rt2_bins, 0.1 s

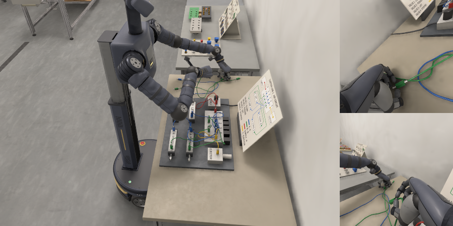R 414 203 188, -8 56 -83, 83 50 26, 0, tips 18 36 105, 18 57 108, 7 45 63, -10 42 56, -22 41 51. L 539 433 -4, -9 -15 -99, -88 48 0, 11, tips 17 -29 106, 17 -66 107, 7 -44 74, -10 -40 66, -22 -39 60. Base. Camera 508 -1379 1250, -16 73 -66, 98 17 -4

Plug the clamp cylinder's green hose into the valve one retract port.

0 128 128 128 128 128 128 255 128 128 128 128 128 128 128 128 128 128 128 128 128 128 128 127 126 128 128 128 128 225 128 128 128 128 128 128 128 128 128 128 128 128 128 128 128 128 128 128
